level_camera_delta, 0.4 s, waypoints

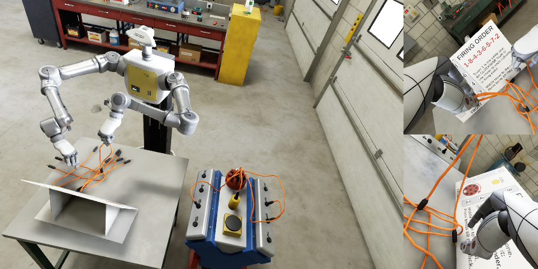R -543 1058 829, 6 97 -22, 81 -18 -56, 17, tips 15 27 134, 17 74 135, 7 47 81, -11 44 71. L -348 888 851, 0 100 0, 38 0 92, 0, tips 17 -44 134, 18 -55 136, 7 -48 68, -11 -47 61. Base. Camera 1200, 10 66 74, 99 -14 0

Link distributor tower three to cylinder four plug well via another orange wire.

R569580491497464520501t500500500i500499500m500500500r500500500 L500500500t505464481i508537479m500500500r500501500 B500500500
